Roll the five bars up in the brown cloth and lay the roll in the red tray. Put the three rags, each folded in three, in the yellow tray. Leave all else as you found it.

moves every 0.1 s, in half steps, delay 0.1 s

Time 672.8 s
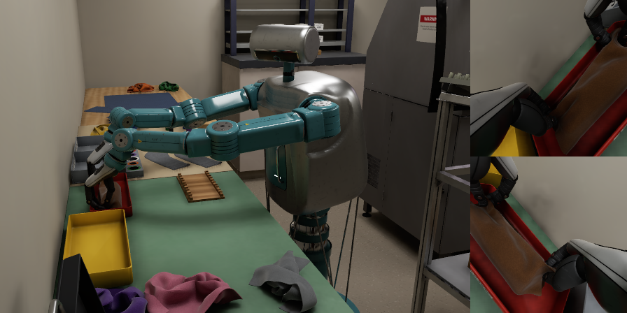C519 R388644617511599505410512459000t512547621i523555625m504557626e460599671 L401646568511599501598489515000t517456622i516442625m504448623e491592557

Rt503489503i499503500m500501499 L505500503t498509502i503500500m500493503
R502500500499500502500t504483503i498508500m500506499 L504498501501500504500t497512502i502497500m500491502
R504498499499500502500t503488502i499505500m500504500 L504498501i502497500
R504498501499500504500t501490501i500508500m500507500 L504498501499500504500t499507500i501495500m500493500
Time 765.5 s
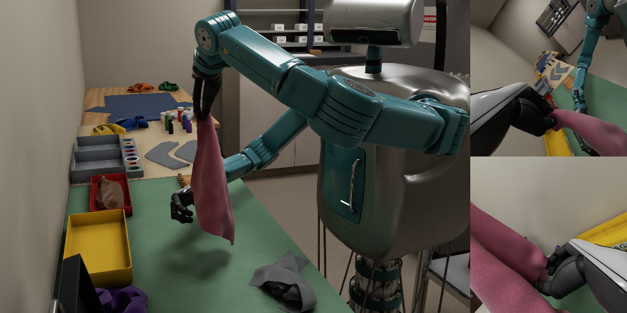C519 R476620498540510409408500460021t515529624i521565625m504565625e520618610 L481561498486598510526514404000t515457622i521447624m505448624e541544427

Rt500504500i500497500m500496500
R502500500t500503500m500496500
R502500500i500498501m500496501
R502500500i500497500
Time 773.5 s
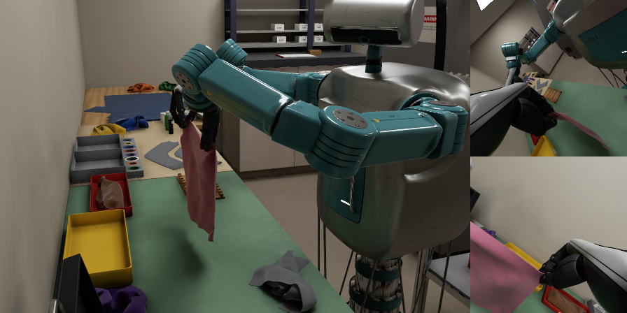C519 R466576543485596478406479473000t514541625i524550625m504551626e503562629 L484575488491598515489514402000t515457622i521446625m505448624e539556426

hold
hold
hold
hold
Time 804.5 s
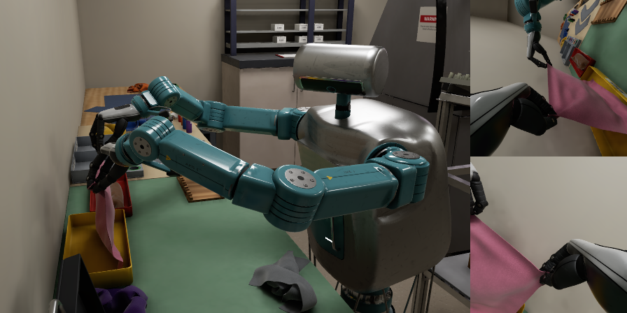C519 R412592538463590479414458471000t514541625i524550625m503551626e481589615 L423597482443582501543531415000t516456622i521446625m504447625e523585437

R489510498 L489512496
R489510498 L489512496
R489512496 L489512496
R489512496 L489510496
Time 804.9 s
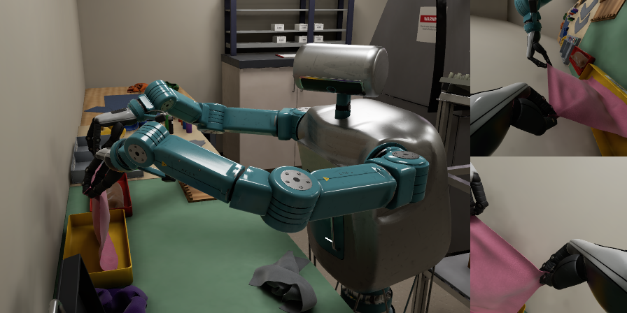C519 R409595537463590479414458471000t514541625i524550625m503551626e481590614 L421600481443582501543531415000t516456622i521446625m504447625e522586439

L493508498
R498502500
hold
hold
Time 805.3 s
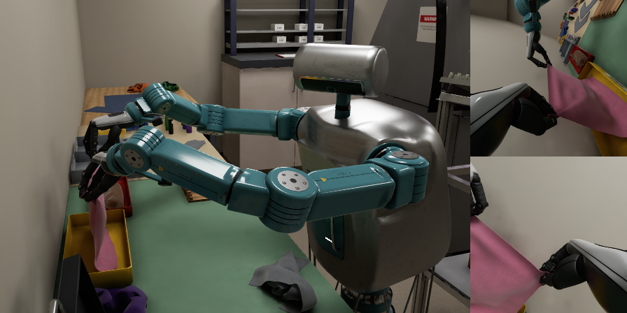C519 R408596537463590479414458471000t514541625i524550625m503551626e480591613 L419601481443582501543531415000t516456622i521446625m504447625e521587440

hold
hold
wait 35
R498500500 L498500499
R496502501 L498502499
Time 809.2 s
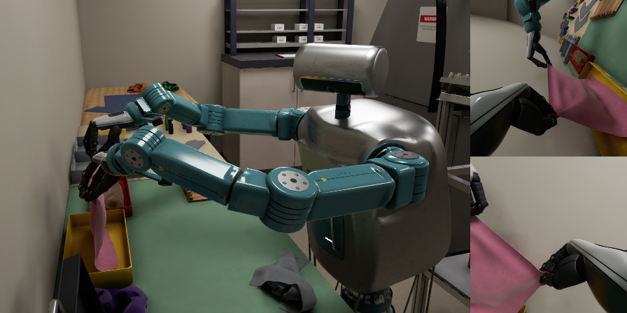C519 R408596537463590479414458471000t514541625i524550625m503551626e481591613 L419601481443582501543531415000t516456622i521446625m504447625e521587440

R493506498 L496504499
R489510496 L491508498
R487510497 L489510496
R485512497 L489510496
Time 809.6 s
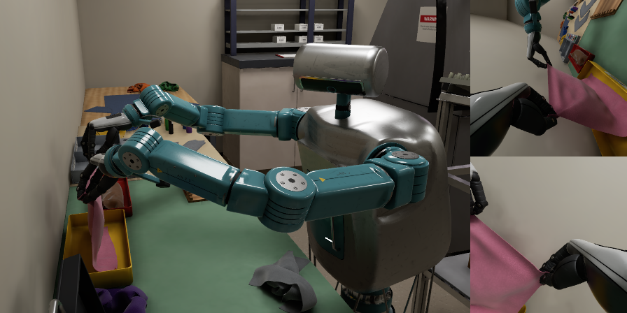C519 R406598536463590479414458471000t514541625i524550625m503551626e480591612 L418602480443582501543531415000t516456622i521446625m504447625e520587442

R485512497 L489510496
R485512495 L489512496
R485512495 L489512496
R485512497 L489512496
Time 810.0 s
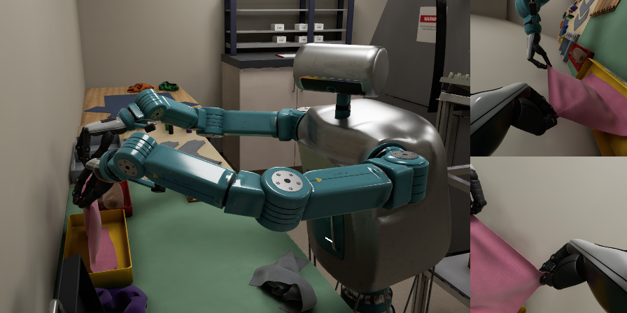C519 R402600535463590479414458471000t514541625i524550625m503551626e480592610 L416605480443582501543531415000t516456622i521446625m504447625e519588444

R485512497 L489510496
R485514497 L489510496
R485512495 L489512496
R485512495 L489512496
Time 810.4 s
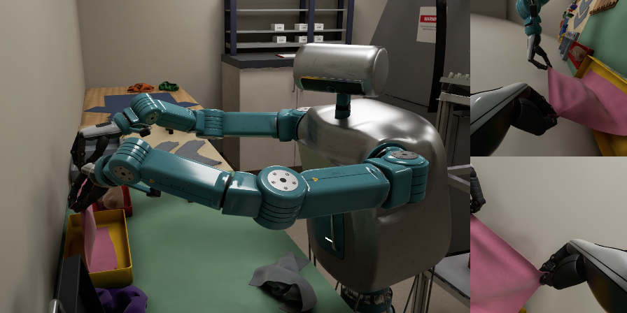C519 R399603535463590479414458471000t514541625i524550625m503550626e479593608 L413607479443582501543531415000t516456622i521446625m504447625e518589447

R485512495 L489510496
R485512497e498496492 L489510496
R487512497 L489512498
R489510496 L491512498
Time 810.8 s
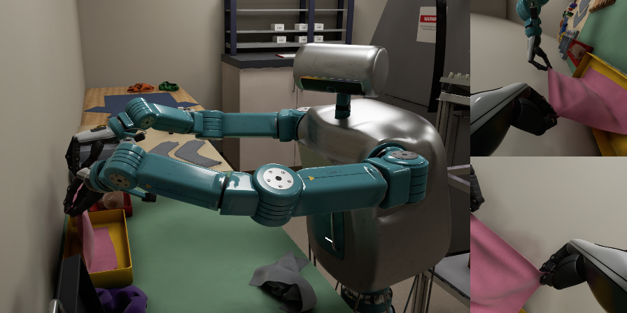C519 R396606534463590479414458471000t514541625i524549625m503550626e479594606 L411610478443582501543531415000t516456622i521446625m504447625e516589451

R491514498 L495512497
R496512499 L498512499
R500512500 L502512500
R504512501 L504512501
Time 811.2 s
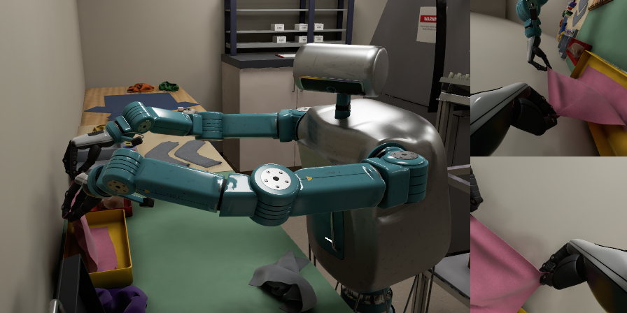C519 R394608533463590479414458471000t514541625i524549625m503550626e479594605 L410612478443582501543531415000t516456622i521446625m504447625e515590453

R509512504 L508514500
R511514504 L511514504
R511514504 L513514503
R513514503 L513514503e511506477
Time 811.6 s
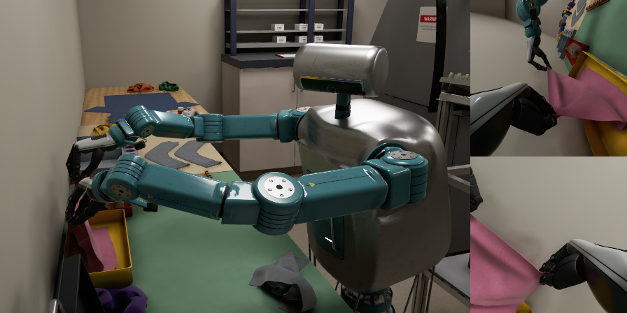C519 R396611534463590479414458471000t514541625i524549625m503550626e479596606 L412615479443582501543531415000t516456622i521446625m504447625e517593449

R514514505 L513514503
R514514505 L513514503
R513514503 L513516503
R513514503 L513514503
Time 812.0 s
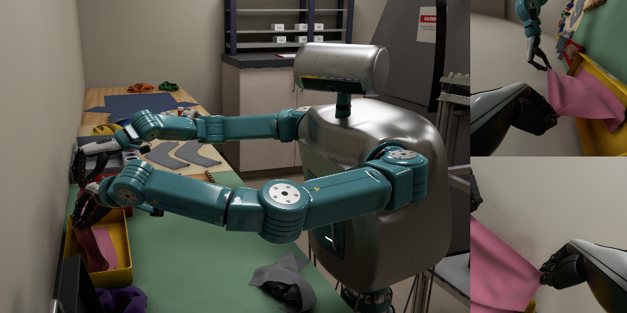C519 R399614535463590479414458471000t514541625i524549625m503550626e480598609 L415618480443582501543531415000t516456622i521446625m504447625e519595445

R514514505 L513514503
R514514505 L515516503
R513514503 L515514505
R513514503 L513514503
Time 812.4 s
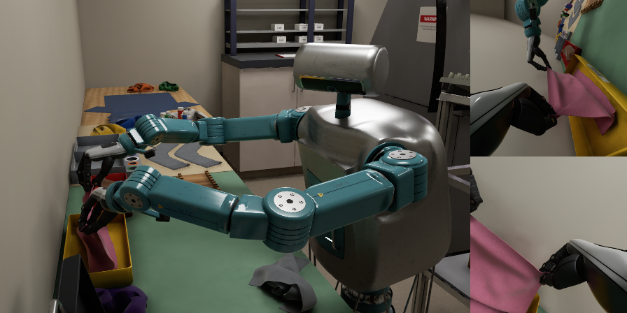C519 R402617535463590479414458471000t514541625i524549625m503550626e481600612 L418621480443582501543531415000t516456622i521446625m504447625e521597441

R514514505 L513514503
R512514505 L514514505
L509508502
hold
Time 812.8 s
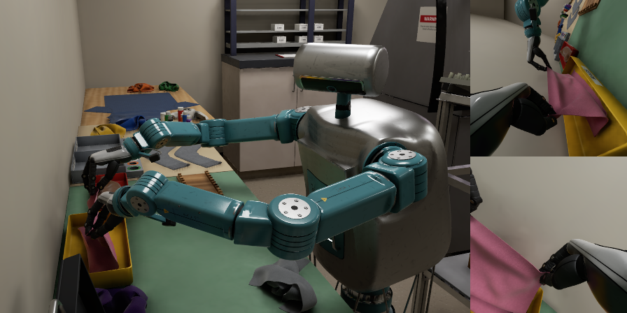C519 R405620536463590479414458471000t514541625i524549625m503550626e482602614 L420624481443582501543531415000t516456622i521446625m504447625e523599438

R500500500
hold
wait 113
R498498499 L496496499
R493494498 L491490496499500502500
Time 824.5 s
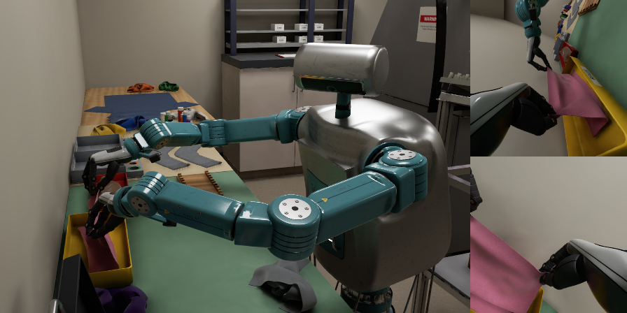C519 R405620536463590479414458471000t514541625i524549625m503550626e482603614 L421624481443582501543531415000t516456622i521446625m504447625e524599437

R483486496 L482478494498500509500
R474480494 L471468491497500513500
R469474491 L462462488495500515500
R465472492 L460460489495500515500
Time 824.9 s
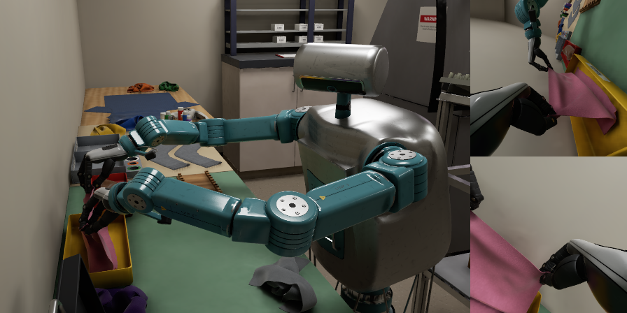C519 R401618535463590479414458471000t514541625i524549625m503550626e481601611 L416620480439579500541532415000t516456622i521446625m504447625e522598440

R465474492 L462466488495498515500
R471478491 L465472490495498515500
R480484494 L474482494497500513500
R487490499 L487492497498500509500
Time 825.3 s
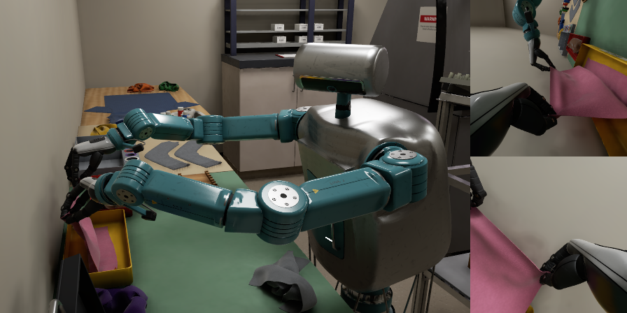C519 R394612533463590479414458471000t514541625i524549625m503550626e479597604 L408612478430572497538534414000t516456622i521446625m504447625e518595447

L495498497
hold
R500500500
hold
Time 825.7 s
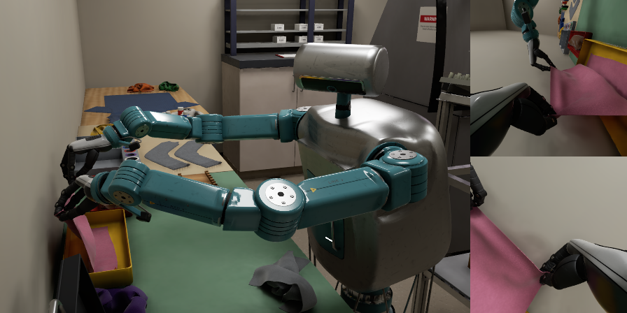C519 R393611533463590479414458471000t514541625i524549625m503550626e479596603 L406611477428569497537534413000t516456622i521446625m504447625e517595448

hold
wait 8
R500496500 L500496500
R498490500 L498492500
R496478499 L498480500
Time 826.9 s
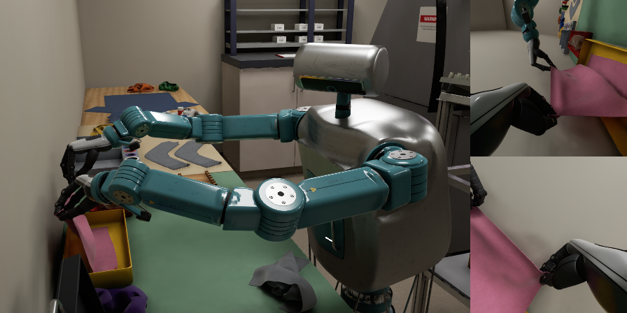C519 R393611533463590479414458471000t514541625i524549625m503550626e479596603 L406610477428569497537534413000t516456622i521446625m504447625e517595448

R493468498 L500470500
R493464498 L500466498
R493466498e498474490 L498468499
R496476499 L498478500
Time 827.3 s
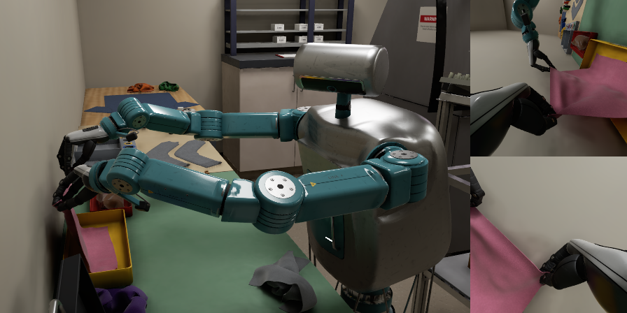C519 R391604532463590479414458471000t514541625i524549625m503550626e478593601 L406604477428569497537534414000t516456622i521446625m504447625e517592449

R498486500 L498486500
hold
L500498500
hold
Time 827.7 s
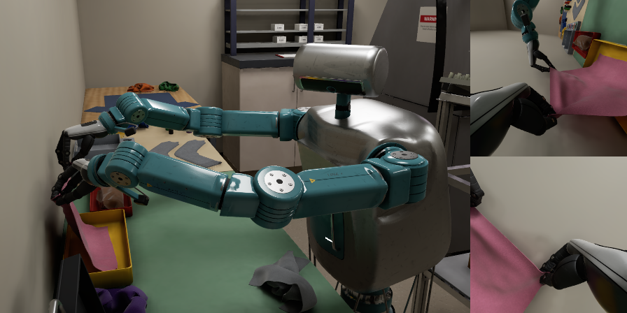C519 R391602532463590479414458471000t514541625i524549625m503550626e478590600 L406602477428569497537534413000t516456622i521446625m504447625e516590450

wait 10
R498500500 L500502500
R498502499 L500506498
R498506499 L498512499
R496510499 L496518499
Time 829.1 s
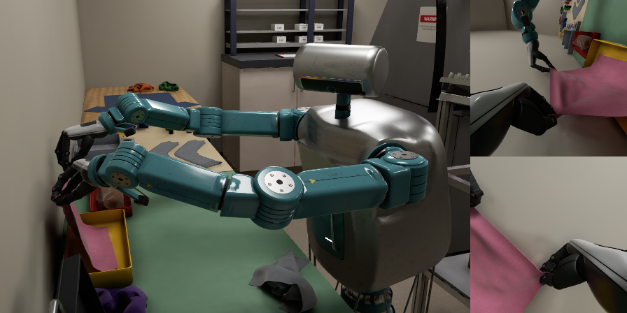C519 R391602532463590479414458471000t514541625i524549625m503550626e478590600 L406602477428569497537534413000t516456622i521446625m504447625e516590450

R496512499 L496524499
R496516499 L498526499
R498518499 L498526499
R498518500 L500528500
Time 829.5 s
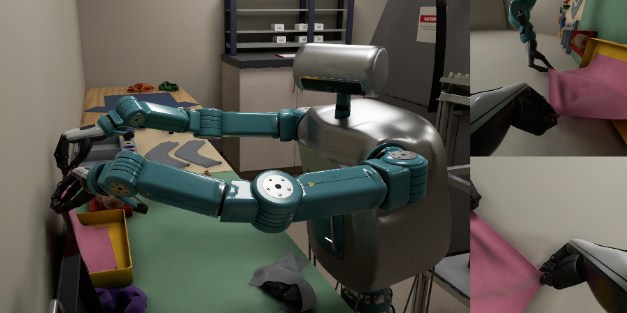C519 R390604532463590479414458471000t514541625i524549625m503550626e478591599 L405607477428569497537534413000t516456622i521446625m504447625e516593451

R500516500 L500526500e501508496
R500514500 L500522498
R500510500 L500514500
R500508502 L500508500
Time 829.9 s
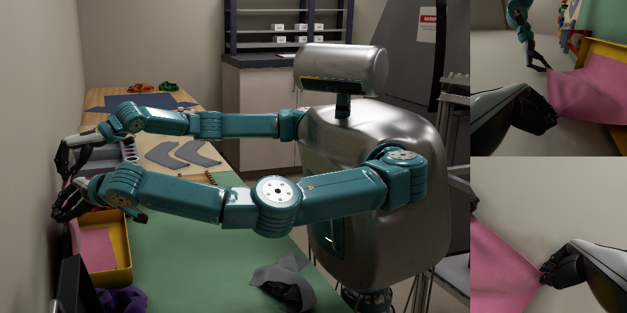C519 R390608532463590479414458471000t514541625i524549625m503550626e478593599 L405612477428569496537534413000t516456622i521446625m504447625e516595450

L500502500
R500500500
hold
hold
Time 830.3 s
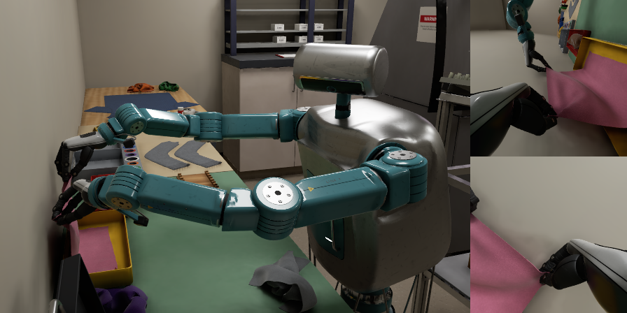C519 R390609532463590479414458471000t514541625i524549625m503550626e478594600 L405613477428569497537534413000t516456622i521446625m504447625e517596450

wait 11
R500502502 L500504500
R502504501 L502508500
R507510502 L506512501
R513514503 L513518501501500498500
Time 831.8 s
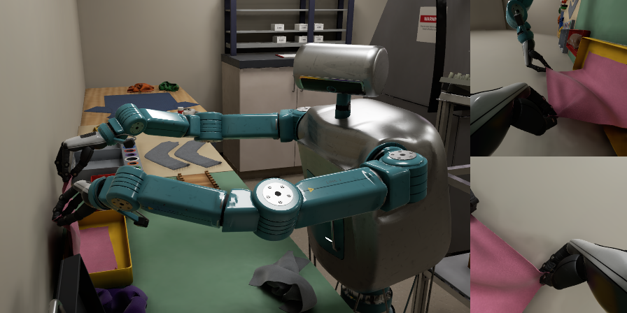C519 R390609532463590479414458471000t514541625i524549625m503550626e478594600 L405614477428569497537534413000t516456622i521446625m504447625e517596450

R520518506 L520522506501500494500
R525522508 L524522507502500491500
R527522510 L527520508504500491500
R529522509 L529520508504500489500
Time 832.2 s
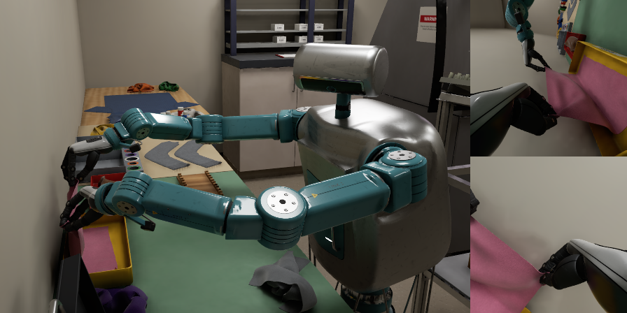C519 R394613533463590479414458471000t514541625i524549625m503550626e479597604 L409618478430572497538534414000t516456622i521446625m504447625e519599445

R531522509 L530520507503500487500
R531522509 L530522507504500489500
R527520508 L529520508504500489500
R524518507 L524518505502500491500
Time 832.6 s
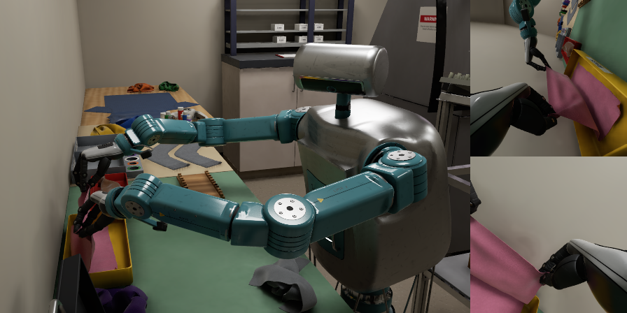C519 R400618535462590479414457471000t514541625i524549625m503550626e481601611 L415623480436577499541533415000t516456622i521446625m504447625e522600440

R515514505 L515512505501500494500
R509508502e502498510 L509506502501500496500
hold
hold
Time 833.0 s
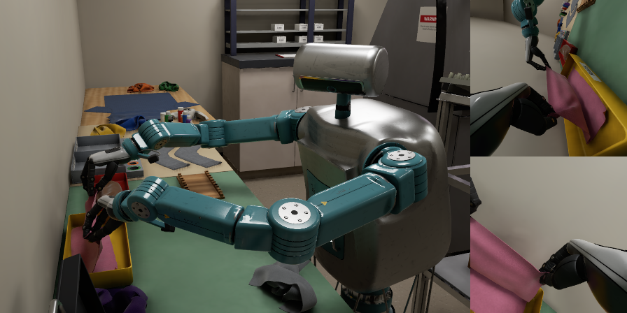C519 R404621536463590479414458471000t514541625i524549625m503550626e482603614 L419626481440580500542531415000t516456622i521446625m504447625e524601437

L500500500
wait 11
R502502501 L502502500
R505506503 L506506501e504496493
R509514504 L513512503
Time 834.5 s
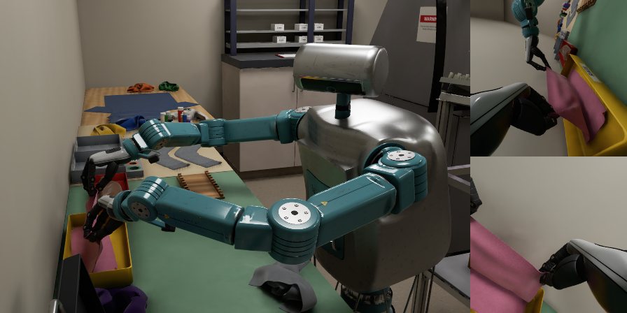C519 R404621536463590479414458471000t514541625i524549625m503550626e482602614 L419626481440580500542532415000t516456622i521446625m504447625e524601437

R515520505 L517516504
R520524506 L522524505
R520524506 L524524507
R518526506 L524524507
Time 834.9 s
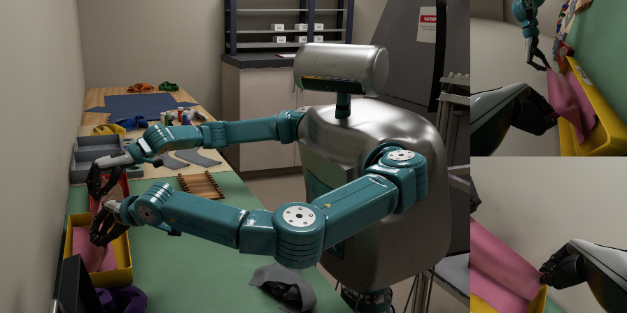C519 R407625537463590479414458471000t514541625i524549625m503550626e483605616 L423629482440580500543531415000t516456622i521446625m504447625e526602434

R518524506 L522524507
R515522505 L520522506
R513518503 L517518504
R509512502 L511514502
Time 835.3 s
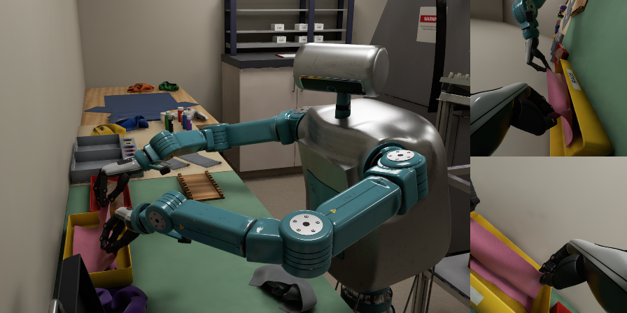C519 R411630538463590479414458471000t514541625i524549625m503550626e485608619 L428634483440580500542531415000t516456622i521446625m504447625e529604431

R505508503 L506508501
hold
hold
L500500500
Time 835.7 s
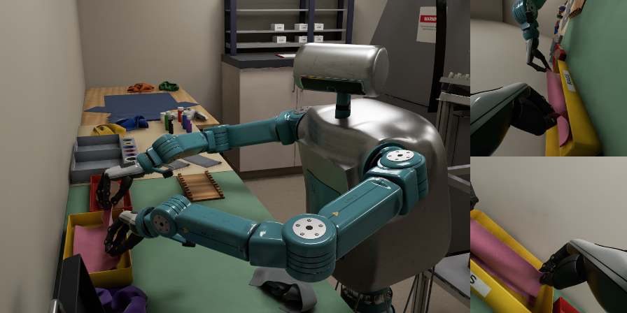C519 R412632538463590479414458471000t514541625i524549625m503550626e485609620 L429636484440580500542532415000t516456622i521446625m504447625e530605430

hold
hold
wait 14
R498500499 L498502499
R493502498501500498500 L493502498500500498500
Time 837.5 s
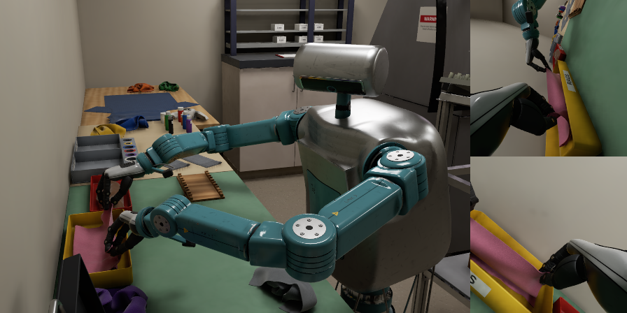C519 R412632538463590479414458471000t514541625i524549625m503550626e485609620 L429636484440580500542531415000t516456622i521446625m504447625e530605430

R483506496501500496500 L487504497501500494500
R474510494502500493500 L480504494502500491500
R469512491502498493500 L475506492504500491500
R467514491502500491500 L473508492504500489500
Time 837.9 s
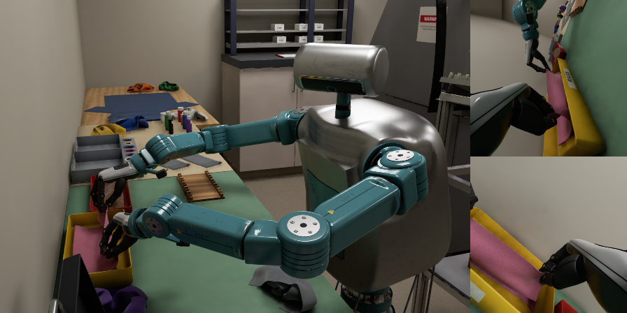C519 R408633537466592480413461470000t514541625i524549625m503550626e484608617 L426637483444583501544530415000t516456622i521446625m504447625e528605433

R469518491502500491500 L473512492504500489500
R470520493504500493500 L476512493504500489500
R471522492504500493500 L478514493502498489500
R474522494502498493500 L480512494502498489500
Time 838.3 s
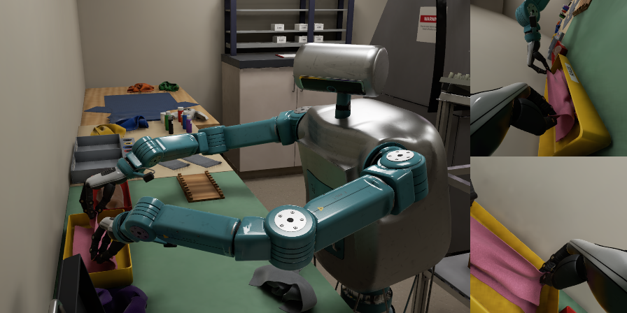C519 R402638535472594482410468469000t514541625i524549625m503550626e482607610 L421640481452587504546529416000t516456622i521446625m504447624e523606440

R476522495502498493500 L482514494504500489500
R481522496502500493500 L485514495504500489500
R485520497502500493500 L486512495502500489500
R487518499503500495500 L489510496500500492500
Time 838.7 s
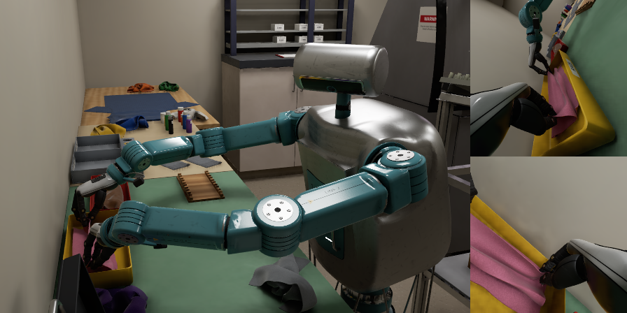C519 R397643534478596484409474468000t514541625i524549625m503550626e480607603 L418643480459591505548527417000t516456622i521446625m504448624e518604449

R492512500501500498500 L493508498501498496500
R494508501500500498500 L495506497501498498500
hold
L500500500
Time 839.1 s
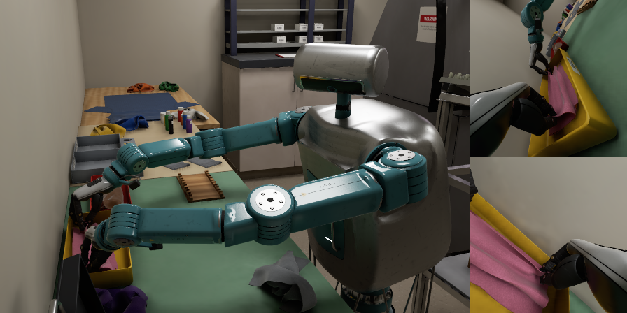C519 R396645534480597485409476467000t514541625i524549625m503550626e480607600 L417645480462592506550526417000t516456622i521446625m504447625e515602457

hold
hold
hold
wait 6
R500500500502502500500
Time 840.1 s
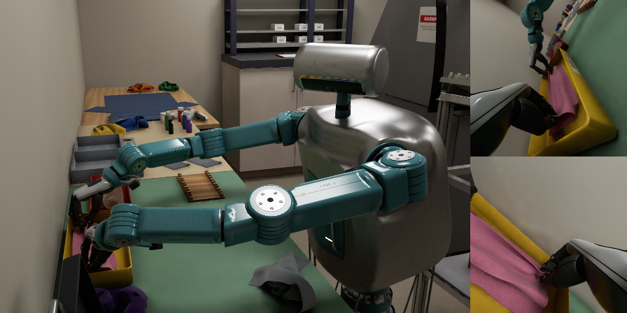C519 R396645534480597484409476468000t514541625i524549625m503550626e480607600 L417645480462592506550526417000t516456622i521446625m504447625e515602457

R498500500502506500500e497492497 L498500499498500500500
R498500499504512499500 L495500497499500502500
R496500501504518499500 L495500497499500504500
R496500499506524501500 L495500497499500504500
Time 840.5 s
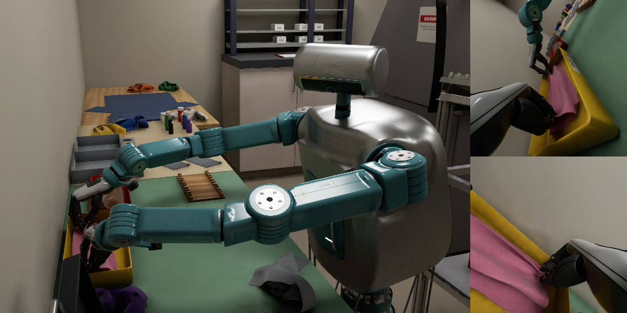C519 R395645534480597488406477473000t514541625i524549625m503550626e480606599 L416645480461592506549526417000t516456622i521446625m504447624e515602457

R496502499506526501500m502492496 L495502497499500504500
R494502499508528498500 L493502498499500504500
R494500499508528498500 L493502496497500505500
R495500497508526500500 L493502496497500505500
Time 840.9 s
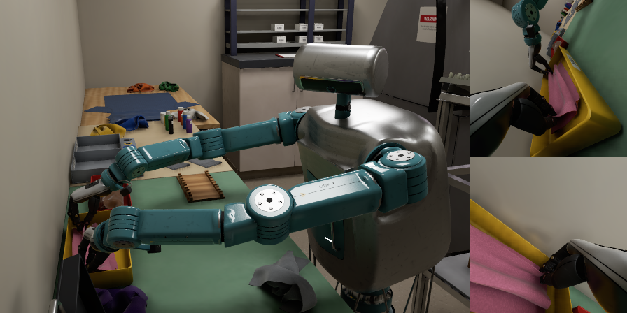C519 R394645534479598496403479491000t514542625i524549625m504550626e479605592 L415645479458591505548527417000t516456622i521446625m504447625e515602458

R495500497506526501500t503522491 L493502498498500507500
R494502499506528499500 L493502498
R494502499508526498500 L495502495499500504500
R494500499508524500500 L495500497499500504500
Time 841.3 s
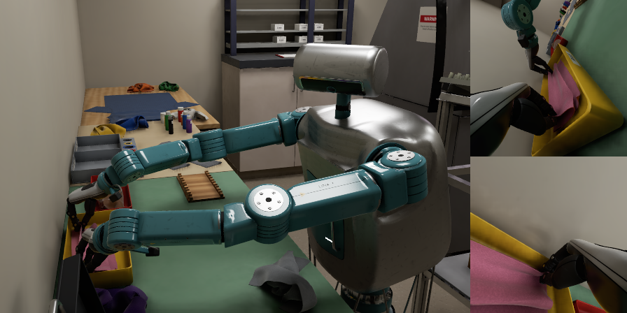C519 R393645534480598505403480510000t514542625i524550625m504550626e480603582 L413645478454589504547528416000t516456622i521446625m504447625e514602459

R496500499506522501500 L495502497499498504500
R498500499504516499500 L496502499499498504500
R498500500502508500500
L500500498
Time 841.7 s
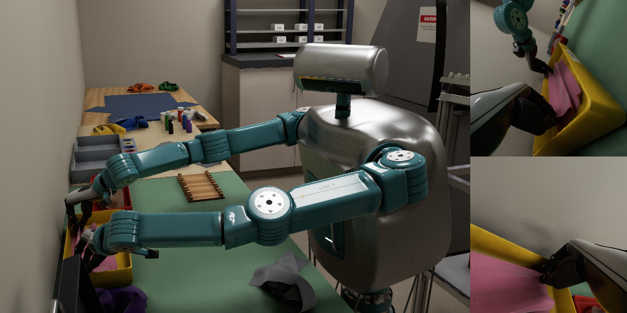C519 R392645534482598511405480522000t514542625i524550625m504550626e483600569 L412645478452587503547529416000t516456622i521446625m504447625e515603458

hold
hold
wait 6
R500502500t503520492i495487495 L500500498500502500500t501488495i499510496
R502502500t502513495i496492496m501496497 Lt501495498i500505498m500501499
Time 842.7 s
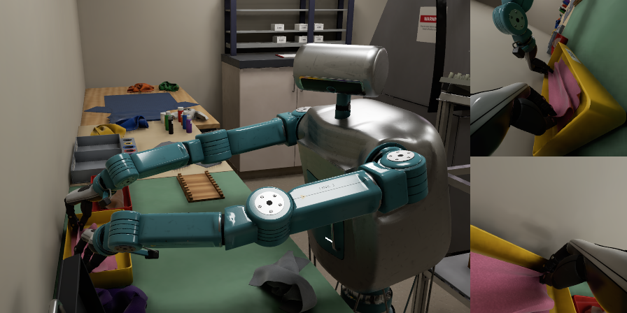C519 R392645534482598512405479523000t514542625i524550625m504550626e483600567 L412645478451587503547529416000t516456622i521446625m504447625e515604458

R502502501t501499498i498503499m500505499 L501500498t500505501i500498500m500496500
R502500501t502500500i500503500m500503500 Lt500508502i500496501m500495501
R504500499t503495500i500512501m500508500 Lt500512502i500493500m500492501
R503500497500500500500t503497500i499506499m500505500 L500500498t500507501i500496500m500496500
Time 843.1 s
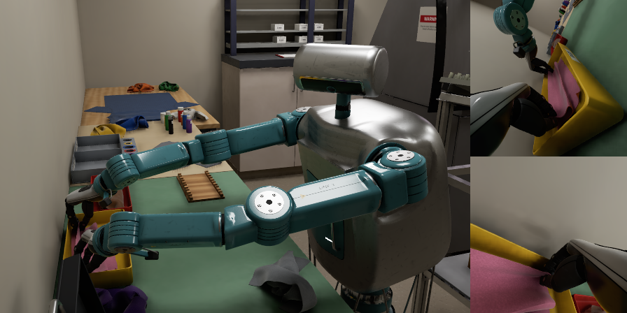C519 R393645534482598512405479523000t513539624i521552626m504553625e483600569 L412645478451587503546529416001t515460623i521444625m504444625e515603458

R503500497t501492500i499510499m500508500 Lt500507500i500494500m500494500
R503498497t500498500i500504499m500501500 L500498500t500502500i500498500m500498500
R502494501t500495500i500509500m500505500 L501492498t500503500i500497500m500496500
R501486504t500497500m500503500 L502486493m500498500
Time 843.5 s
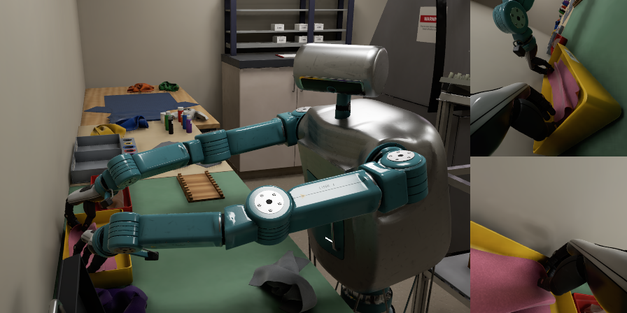C519 R394645533481598512405479523012t515534624i521560624m504560625e483601570 L412645477451587503546529416016t515469624i521438625m504437625e515603459

R499480502t500496500i500507501m500504500 L502480491
R499476502i501505501 L502476491t500502500i500499500m500499500
R503472505499492502500t500498500i501500501 L507474494i500499500
R509470510497484505500t500498500i500498500m500502500 L510470498t500502500i500498500m500499500
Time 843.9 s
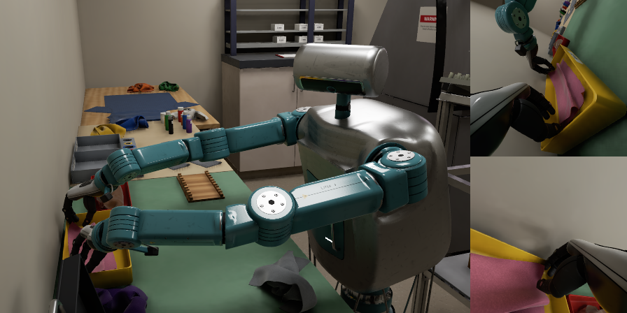C519 R393641534481598512405479523020t515530624i521568625m504564625e482599571 L413641476451587503546528416019t515470624i521436625m504436625e515602455

R514468515496476507500e483500592 L513466501e513488462
R518464516496470509500t500498500m500502500 L515462503m500498500
R521462518496468509500 L517460502t500501500i500499500m500499500
R519462518494466510500t500498500i500501500m500502500 L515462505t500502500i500499500m500498500
